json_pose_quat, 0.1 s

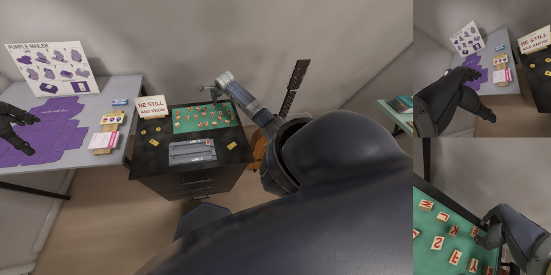R 613 -393 873, 0 0 -100, 94 -35 0, 16, tips 15 25 124, 15 69 125, 6 43 74, -10 40 66, -21 39 60. L 511 264 1141, 0 0 -100, -100 0 0, 96, tips 15 12 123, 21 -106 124, 4 -106 125, -13 -107 122, -28 -104 102. Base. Head -31 57. Camera 94 -36 1447, 47 -28 -84, -51 -86 0
{"right": {"position": [0.613, -0.393, 0.873], "rotation": [0.001, -0.823, -0.569, 0.000], "gripper": 0.016, "thumb": [0.015, 0.025, 0.124], "index": [0.015, 0.069, 0.125], "middle": [0.006, 0.043, 0.074], "ring": [-0.010, 0.040, 0.066], "little": [-0.021, 0.039, 0.060]}, "left": {"position": [0.511, 0.264, 1.141], "rotation": [0.001, 0.707, -0.707, -0.001], "gripper": 0.096, "thumb": [0.015, 0.012, 0.123], "index": [0.021, -0.106, 0.124], "middle": [0.004, -0.106, 0.125], "ring": [-0.013, -0.107, 0.122], "little": [-0.028, -0.104, 0.102]}, "base": [0.000, 0.000, 0.000], "head": [-0.534, 0.996]}

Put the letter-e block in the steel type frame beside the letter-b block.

{"right": {"position": [0.611, -0.393, 0.858], "rotation": [0.001, -0.822, -0.570, 0.001], "gripper": 0.017, "index": [0.015, 0.068, 0.125]}}
